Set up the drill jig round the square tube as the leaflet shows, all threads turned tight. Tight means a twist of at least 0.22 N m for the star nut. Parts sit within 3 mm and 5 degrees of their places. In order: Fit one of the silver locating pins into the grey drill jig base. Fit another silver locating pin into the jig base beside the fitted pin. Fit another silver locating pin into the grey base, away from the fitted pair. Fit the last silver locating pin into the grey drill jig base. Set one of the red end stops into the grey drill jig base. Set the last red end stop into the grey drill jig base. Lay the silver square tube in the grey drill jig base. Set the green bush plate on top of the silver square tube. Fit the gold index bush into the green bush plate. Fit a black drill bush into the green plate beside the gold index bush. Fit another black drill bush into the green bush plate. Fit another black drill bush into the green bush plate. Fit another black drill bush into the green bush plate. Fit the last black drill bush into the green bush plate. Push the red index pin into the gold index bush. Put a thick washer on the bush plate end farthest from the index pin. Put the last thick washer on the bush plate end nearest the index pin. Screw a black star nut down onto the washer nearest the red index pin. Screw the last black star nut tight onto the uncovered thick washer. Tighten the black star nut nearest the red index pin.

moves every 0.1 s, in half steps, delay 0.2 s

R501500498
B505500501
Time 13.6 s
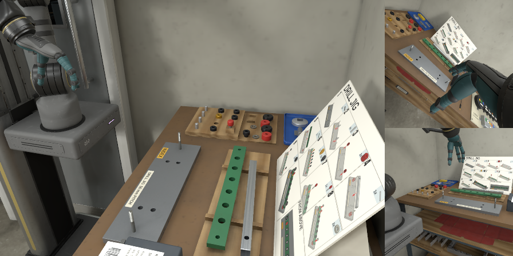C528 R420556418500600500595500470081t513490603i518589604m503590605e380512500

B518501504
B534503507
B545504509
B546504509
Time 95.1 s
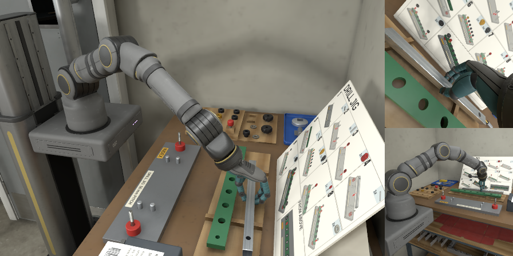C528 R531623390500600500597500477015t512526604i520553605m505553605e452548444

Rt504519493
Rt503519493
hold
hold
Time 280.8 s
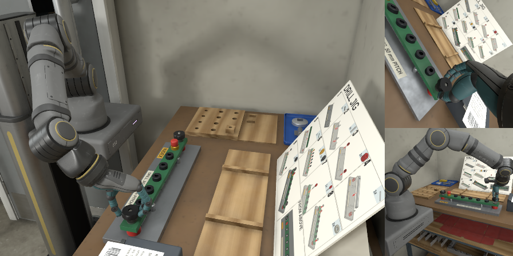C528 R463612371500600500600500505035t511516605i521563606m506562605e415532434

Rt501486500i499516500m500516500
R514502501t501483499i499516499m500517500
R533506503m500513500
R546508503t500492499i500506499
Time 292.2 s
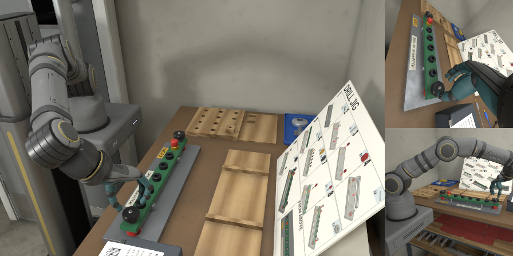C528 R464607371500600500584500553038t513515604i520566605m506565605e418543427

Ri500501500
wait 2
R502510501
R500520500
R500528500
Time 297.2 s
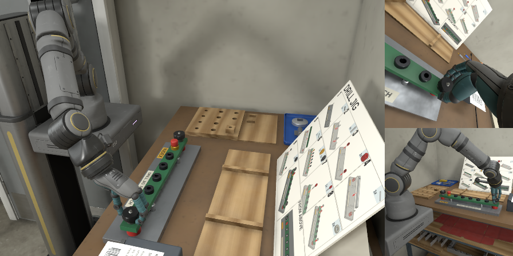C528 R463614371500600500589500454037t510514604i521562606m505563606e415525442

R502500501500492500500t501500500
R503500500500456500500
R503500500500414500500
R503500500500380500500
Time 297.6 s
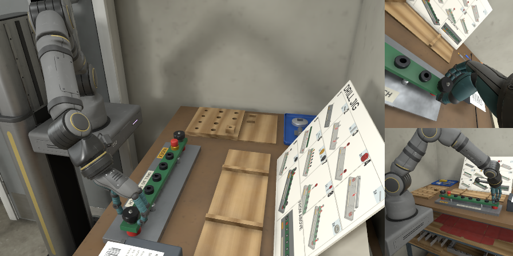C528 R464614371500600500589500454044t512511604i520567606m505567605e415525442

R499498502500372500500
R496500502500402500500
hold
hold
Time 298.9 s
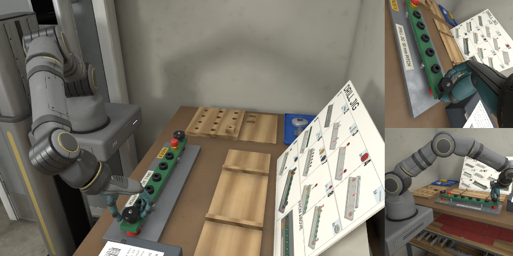C528 R464614371500600500595500530036t513515604i520563606m505563605e415539429

Rt500504499i500497499m500498499
Rt501515497i499493498m500494498
Rt502525494i499490497m500491496
Rt502526493i498488497m499489496
R503498500500504500500t502526492i498486496m499487495
R503498500500534500500
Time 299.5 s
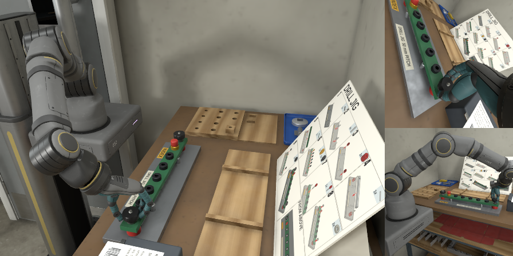C528 R464614371500600500596500530029t513518604i520559605m506560605e415539429

R503498500500570500500
R503498500500598500500e501432560
R501498498500610500500
R500498497500600500500
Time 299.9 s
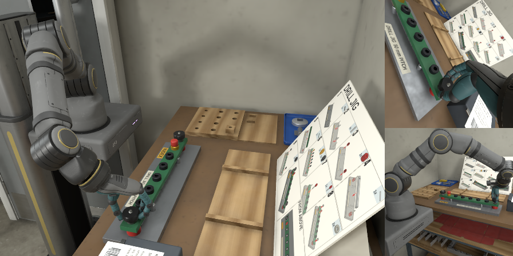C528 R464614372500600500599500510028t510518604i520557605m505559605e414536431

R498498496498580499500t509527492i498489497
R498498496498552499500
Rt512527492
hold
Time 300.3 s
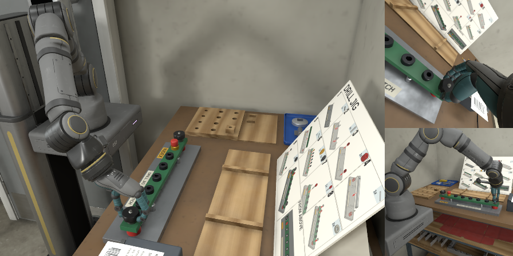C528 R464614372500600500592500462028t507518604i520556605m506560605e416527440

R498498496
Rt513527491m499486495
R498498496
Rt512525493
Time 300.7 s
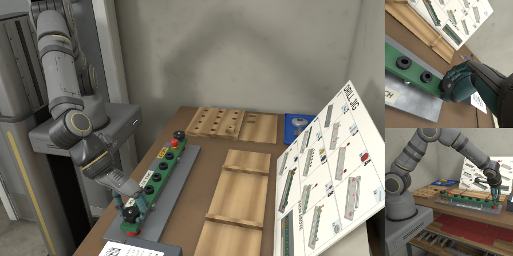C528 R464614372500600500589500455028t507518604i521556605m506560605e416525442

Rt506512498i499495499m499493499
Rt499500500i500499500m500499500
Rt499499500i500501500m500501500
Rt499499500i500501500m500501500
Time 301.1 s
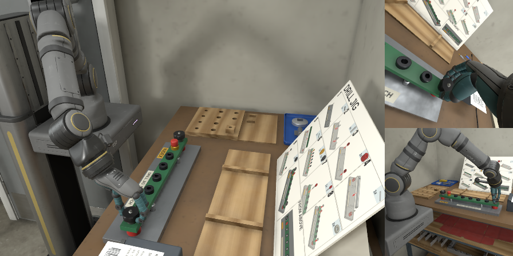C528 R464614372500600500589500455029t509517604i521557606m506560606e416525442

Rt500498499i499502499m500502499
Rt500497499i499503499m500503499
Rt502494500i499509500m500507500
Rt503496500i499509500m500505500
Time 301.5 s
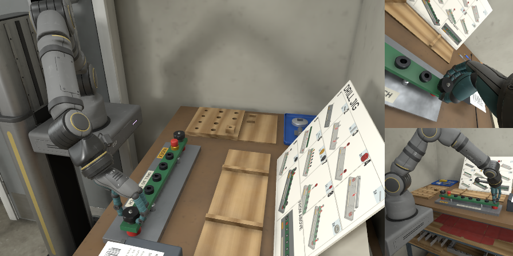C528 R464614371500600500589500454034t508515604i521560605m506563605e416525442

Rt504498501i499505500m500502500
hold
R502500501500472500500i500499500
R503500500500430500500t501501500
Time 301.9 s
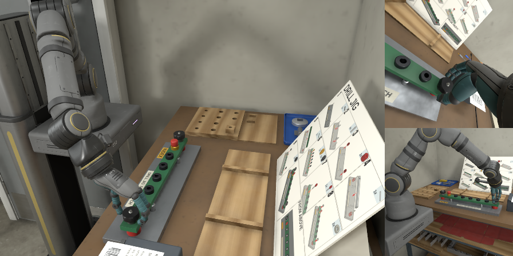C528 R464614371500600500589500454045t511511604i520568605m506568605e416525442

R503500500502392501500
R500500500500370500500
R497500500500388500500
R494500501500426500500
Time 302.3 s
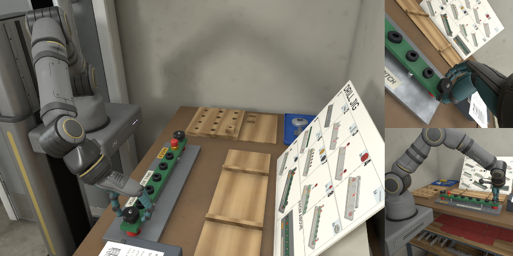C528 R464614371500600500599500489043t512511604i520567605m506567605e415529438

hold
hold
hold
hold
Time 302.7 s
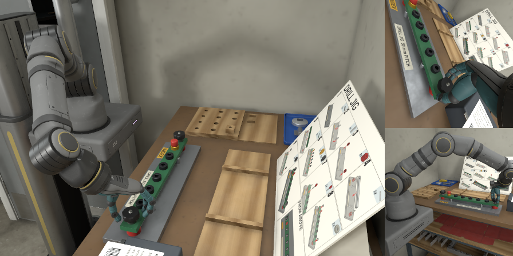C528 R464614371500600500596500530043t512512604i520567605m506567605e416538429

hold
Rt500505500i500495500m500495500
hold
Ri500495500m500495500
Rt500504500i500495500m500495500
Rt500499500i500495500m500495500
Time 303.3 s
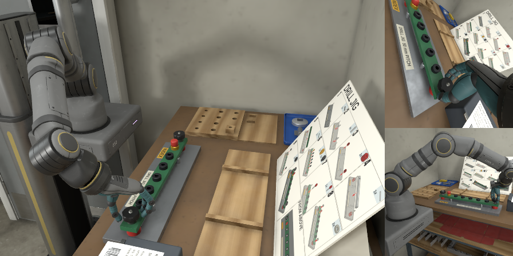C528 R464614371500600500595500530037t512515604i520564605m506564605e416539429

Ri500495500m500498500
Rt501506499i500498499m500498499
Rt502518497i499495499m499494498
Rt502526493i499490497m499490496
Rt502526492i499489497m499489496
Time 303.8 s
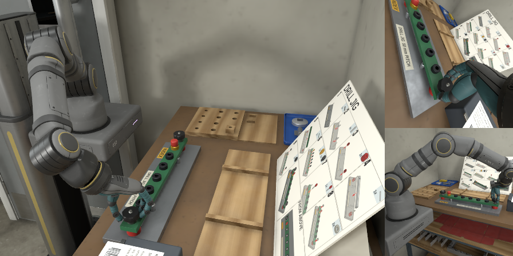C528 R464614371500600500595500530032t512515604i520559605m506560605e416539429

R503500500500522500500t501517496i499492498m500492497
R503498500500558500500
R503498500500590500500t501518495
R503498500500608500500t503521494i498491498m499490497
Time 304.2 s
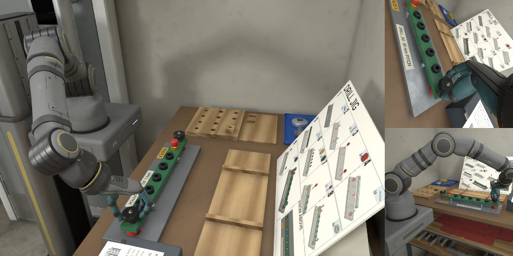C528 R463614371500600500596500528029t513518604i520559605m505560605e415538429

R501498498500604500500t506524493i498491498m499489496
R500498500500588500500t509525492i498490497m499489496
R500498500500562500500t512524493
hold
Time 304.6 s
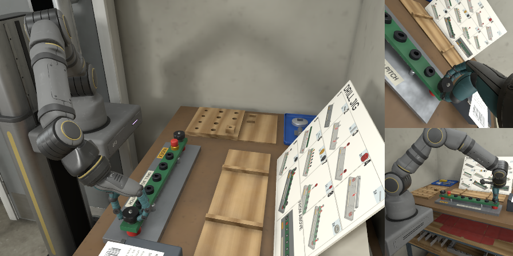C528 R464614371500600500598500480028t506518604i520558605m505559605e415529438

Rt516523493
hold
Rt517523493i497489497
hold
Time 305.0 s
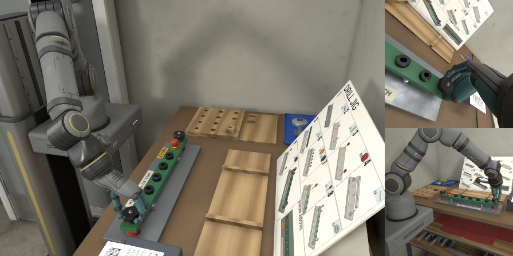C528 R464614371500600500590500455026t504520603i521558605m505559604e416525442

R502498504500502500500t515522494i497488497m500490497
Rt508511498i498494499m500495499
Rt499500500i500500499m500501500
Rt500499500i500501500
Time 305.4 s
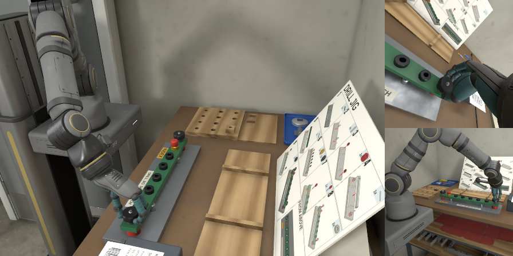C528 R463614371500600500589500455026t505520603i521559605m505558604e416525442

Rt501499500i500502500m500501500
Rt501498500i500502500m500502500
Rt501497500i500503500m500503500
Rt505492500i499506500m500508500
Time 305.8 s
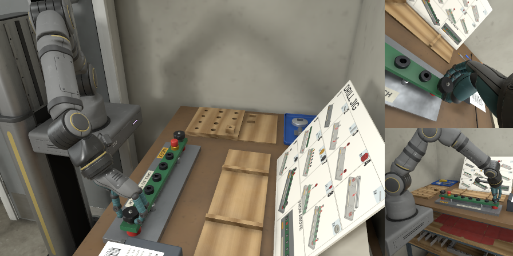C528 R464614371500600500589500454030t503518603i522560605m504561605e416525442

Rt507493501m501507500
Rt507496501m501503500
hold
R501490498
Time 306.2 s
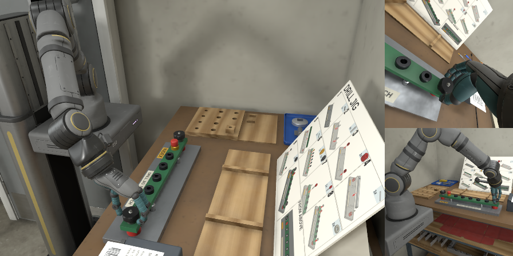C528 R464614371500600500589500454042t508512604i521566605m505568605e416525442

R501472498t501501500
R502456504500492500500t501501500
R504448511500478500500
R507450521500464500500
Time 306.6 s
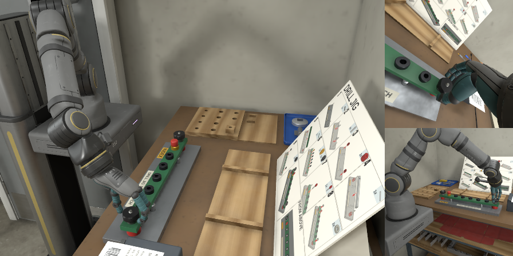C528 R464613371500600500589500454044t512511604i521567605m505568605e416525443

R511456531500454500500
R512464543500450500500
R514474550500448500500
R516480554500448500500
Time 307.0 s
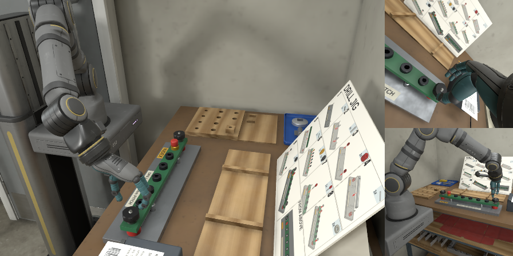C528 R464605374500600500595500468043t512512604i521567605m505568605e415523445

R517484556500448500500
R517488556500448500500
R515490558500448500500
R517492556502448501500
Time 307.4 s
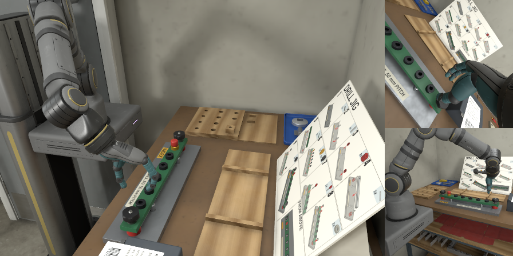C528 R467602382500600500600500496043t512512604i521567605m505568605e414522446

R517494556502448501500
R517496556502446501500
R515496558500448500500
R517498559501448498500
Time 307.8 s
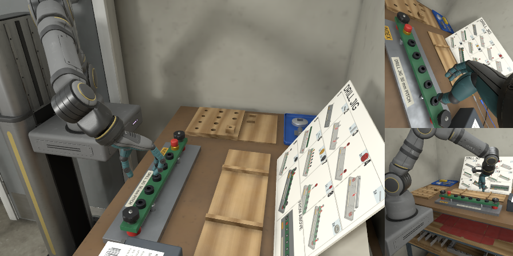C528 R469600391500600499597500524043t512512604i521567605m505568605e415522447

R517498559501448498500
R517498559502448501500
R518498558502448501500
R517498556502448501500
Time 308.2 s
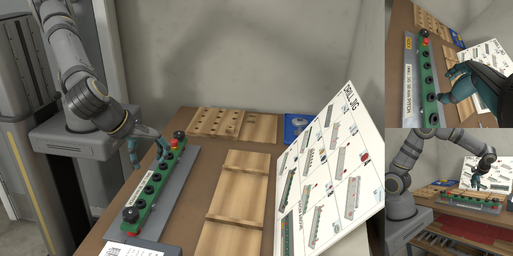C528 R472600400500600500587500550043t512512604i521567605m505568605e416522447

R518498558500446500500
R517498559500446500500
R517498559500448500500
R517498559500448500500
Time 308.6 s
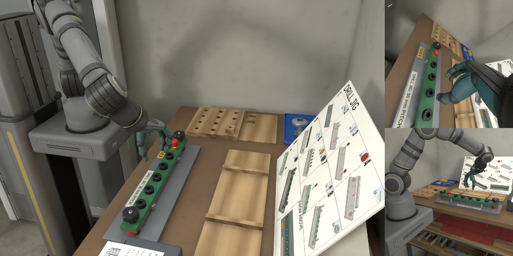C528 R474599409500600500569500573043t512512604i521567605m505568605e418522447

R515498558502448501500
R517498556502448501500
R517498556500448500500
R518498558500448500500
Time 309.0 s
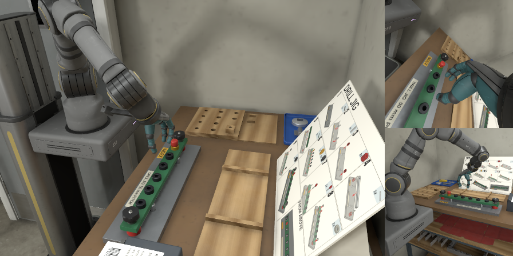C528 R477599418500600500545500589043t512512604i521567605m505568605e420522448

R515500558500448500500
R517500559500448500500
R515500558500448500500
R518500558500448500500
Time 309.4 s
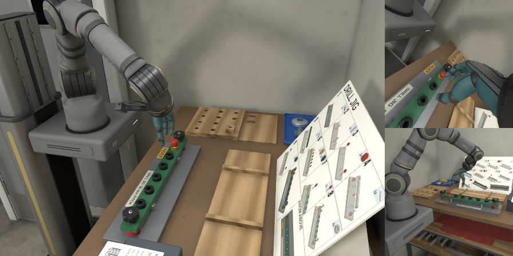C528 R479599427500600500519500598043t512512604i521567605m505568605e423522449

R517500556502448501500
R517500556502448501500
R515500558500448500500
R517502559500448500500
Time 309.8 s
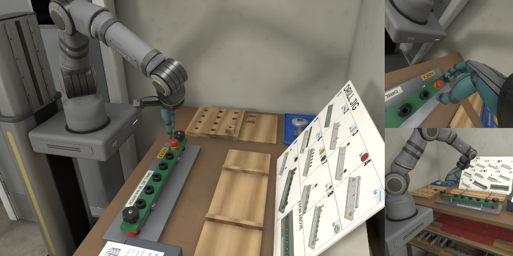C528 R482599436500600500490500600043t512512604i521567605m505568605e427523450

R517504559500448500500
R517506556500448500500
R515510555500448500500
R512522546500450500500
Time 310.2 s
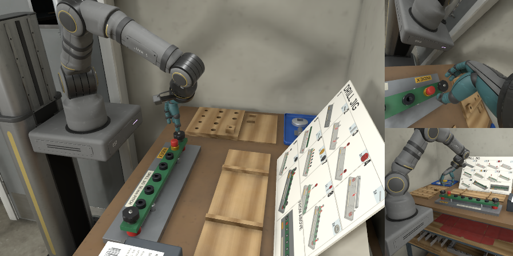C528 R484600446500600500463500593043t512512604i521567605m505568605e430524451

R510536533500456500500
R506542518500466500500
R504538508
R500528503
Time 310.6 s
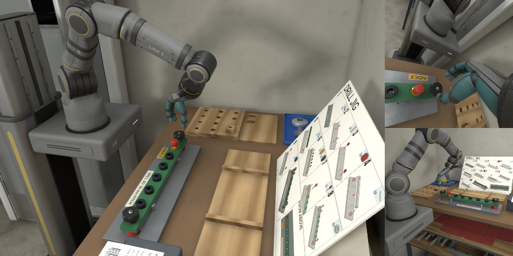C528 R486603453500600500439500579043t512512604i521567605m505568605e435525452

R500516500
hold
hold
hold
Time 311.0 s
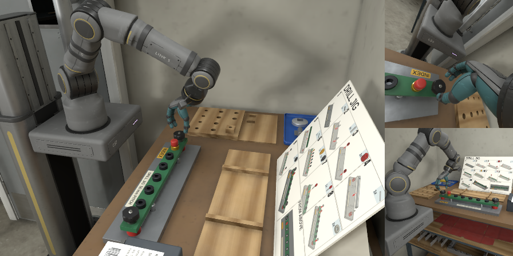C528 R487608454500600500432500574043t512512604i521567605m505568605e438527451

R500502500
R498508499
R498518499
R498526499
R498528499
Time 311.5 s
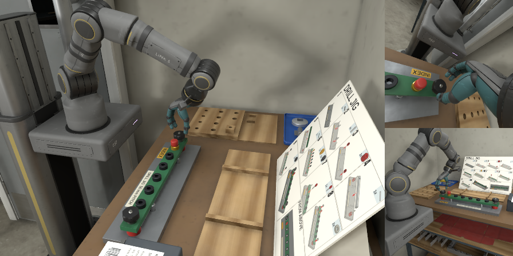C528 R487608454500600500432500574043t512512604i521567605m505568605e438528451

R498526499
R500520500
hold
hold
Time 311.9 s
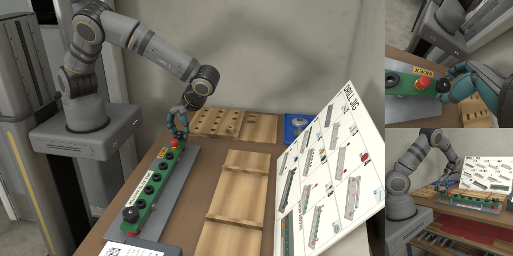C528 R486612454500600500432500574043t512512604i521567605m505568605e439529450

hold
hold
Rt500503500i499498500m500498500
Rt500505500i499495500m500495500
hold
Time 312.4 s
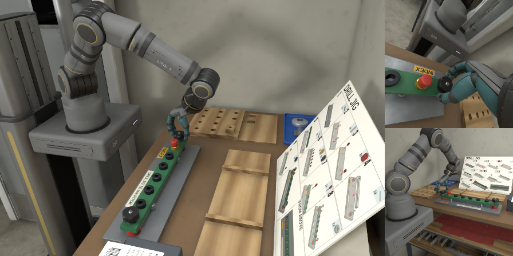C528 R486614454500600500432500574043t512512604i521567605m505567605e439529449

Rt500504500i500496500m500495500
Rt500504500i500496500m500496500
Rt500499500m500496500
Ri500501500m500496500
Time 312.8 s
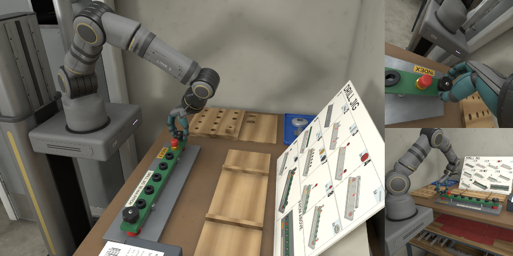C528 R486614454500600500432500574033t512516604i520562605m505562605e439529449

Rt501504500i500499500m500499500
Rt501515497i499494499m500495498
Rt502520495i499491498m500492497
R500500497500506500500t501515497i499493499m500493498
R498500499500536500500t502516496i499492498m500492497
R498500499500570500500
R500500500500598500500t503518495i499492498
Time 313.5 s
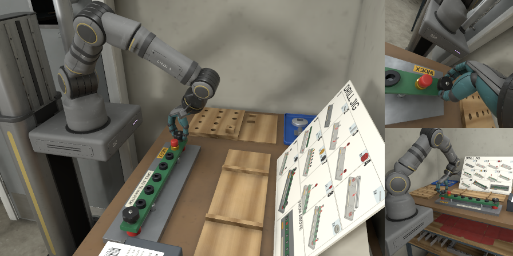C528 R487614454500600500434500575029t512518604i520561605m505559605e439529449

R501500498500614500500t505520495i499491499m499490497
R501498498502620501500t506523493i499490498m499489496
R501498498503620500500t506524493
R503500500501620498500t507524493i498490497
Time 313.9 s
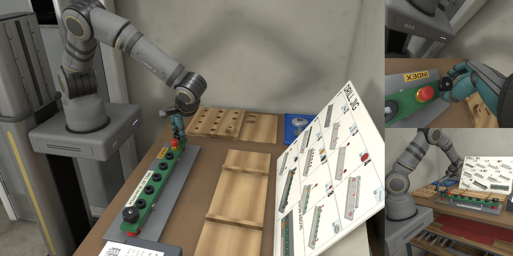C528 R486614454500600499478501598029t510518604i520559605m506559605e434526450

R502500501500620500500m499489496
R503500500500622500500
R501500498500622500500
R501500498500622500500t509525492
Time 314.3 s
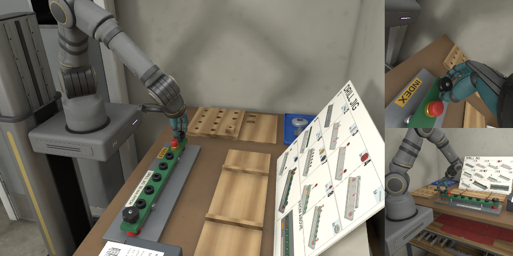C528 R487614454500600500541500591028t509518604i520558605m505558604e425519455

R501500498500618500500
R500500500500600500500
R500500500500578500500
R500500500500548500500
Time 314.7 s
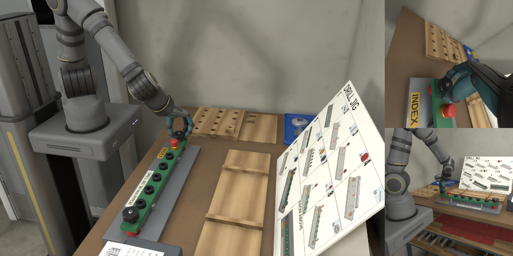C528 R487614454500600500588500548028t509518604i520558605m505558604e418513467

R501500498500526500500t512525492
hold
hold
hold
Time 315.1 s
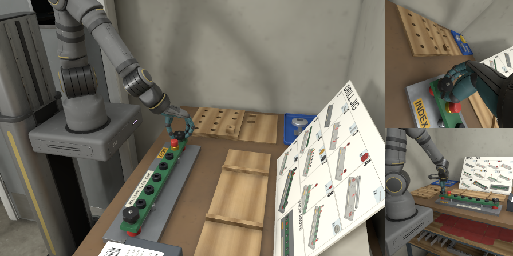C528 R486614454500600500597500523028t508518604i520559605m505559605e415512474

Rt514525492
Rt511519495i498492498m499491497
Rt504507499i499497499m500497499
Rt499500500i500501500m500501500
Rt500499500i500501500
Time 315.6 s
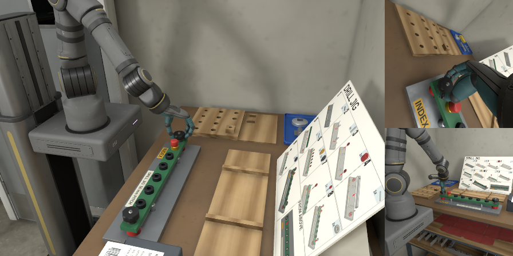C528 R486614454500600500597500523028t508518604i520559605m505559605e415512474

Rt500499500i500502500m500502500
Rt501498500i500502500m500502500
Rt502494500i500506500m500506500
Rt504494500
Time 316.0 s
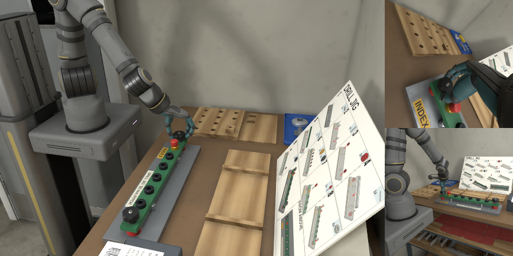C528 R487614454500600500598500522033t507516604i520561605m505561605e415512475

Rt504496500
Rt503499500
R500498500500492500500
R502498501500456500500t501501501
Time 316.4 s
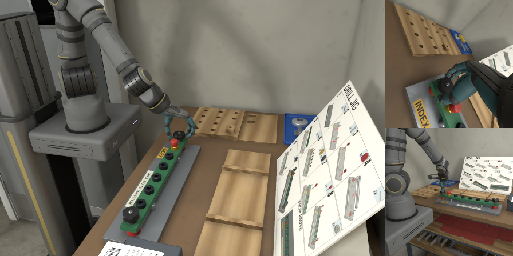C528 R487614454500600500598500522043t511510604i520566605m505567605e415512475

R502498501500414500500
R501500498500382500500t501501500
R500500497500372500500
R497502495500402500500
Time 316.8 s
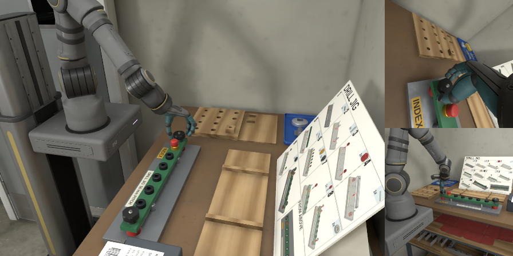C528 R487614455500600500589500547043t512511605i520566605m505567605e417512471

hold
hold
hold
hold
